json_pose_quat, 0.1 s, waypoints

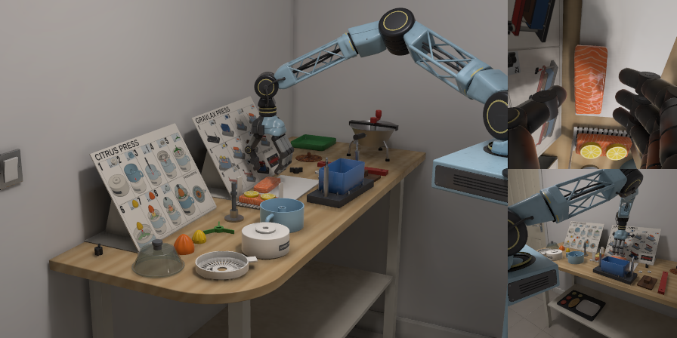R 858 144 87, -3 -1 -100, -93 -37 3, 65, tips 0 -46 176, 30 42 178, 0 41 178, -30 42 178. Base. Camera -858 1964 813, 67 -68 -28, -71 -70 0
{"arm": {"position": [0.858, 0.144, 0.087], "rotation": [0.011, 0.827, -0.562, -0.009], "gripper": 0.065, "thumb": [0.000, -0.046, 0.176], "index": [0.030, 0.042, 0.178], "middle": [0.000, 0.041, 0.178], "ring": [-0.030, 0.042, 0.178]}, "base": [0.000, 0.000, 0.000]}

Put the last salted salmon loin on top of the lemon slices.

{"arm": {"position": [0.855, 0.150, 0.048], "rotation": [0.007, 0.827, -0.562, -0.005], "thumb": [0.000, -0.045, 0.176], "index": [0.030, 0.043, 0.178], "middle": [0.000, 0.042, 0.178], "ring": [-0.030, 0.043, 0.178]}}
